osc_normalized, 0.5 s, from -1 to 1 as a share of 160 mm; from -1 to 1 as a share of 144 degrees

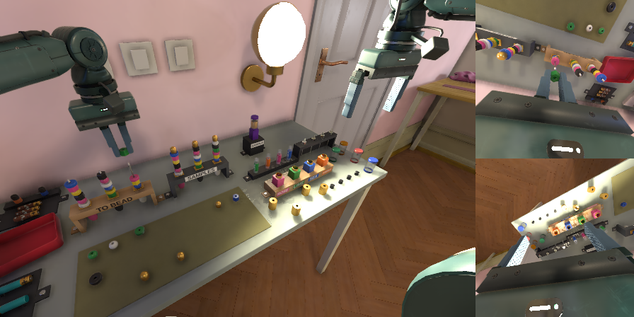R 439 -445 1032, 0 0 -100, 0 100 0, 110. L 562 116 952, 0 0 -100, -26 97 -1, 17. Base. Camera 113 -26 1208, 77 -24 -59, -30 -96 0

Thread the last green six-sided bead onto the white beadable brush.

[0.000, 0.000, 0.000, 0.000, 0.000, 0.000, -1.00, 0.001, 0.002, -0.188, 0.000, 0.000, 0.000, 1.00, 0.000, 0.000, 0.000]
